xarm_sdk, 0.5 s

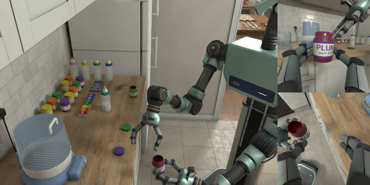R 654 -172 1008, 55 27 -79, 43 -90 -1, 88, tips 0 -53 145, 12 52 147, -12 52 147. L 661 -66 961, 46 -85 26, -88 -48 -2, 47, tips 0 31 145, 12 -33 146, -12 -33 146. Camera 1188 428 1753, -55 -66 -51, -77 64 0
right.set_servo_cartesian([653.9, -171.6, 1008.4, -179.3, -37.9, 25.3])
right.set_gripper_position(594)
right.move_thumb(0.0, -53.1, 145.5)
right.move_index(11.5, 52.0, 146.7)
right.move_middle(-11.5, 52.2, 146.6)
left.set_servo_cartesian([660.6, -65.6, 960.6, -4.0, -74.9, 122.6])
left.set_gripper_position(315)
left.move_thumb(0.0, 30.6, 145.0)
left.move_index(11.5, -33.0, 146.3)
left.move_middle(-11.5, -33.4, 146.5)

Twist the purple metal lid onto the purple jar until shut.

right.set_servo_cartesian([681.6, -281.0, 979.6, -186.3, -34.3, 7.9])
right.set_gripper_position(598)
right.move_thumb(0.0, -53.4, 145.5)
right.move_index(11.5, 52.4, 146.7)
right.move_middle(-11.5, 52.1, 146.5)
left.set_servo_cartesian([660.6, -66.0, 961.0, -4.2, -74.9, 122.8])
left.set_gripper_position(214)
left.move_thumb(0.0, 7.1, 137.1)
left.move_index(11.5, -13.2, 141.3)
left.move_middle(-11.5, -13.6, 141.5)
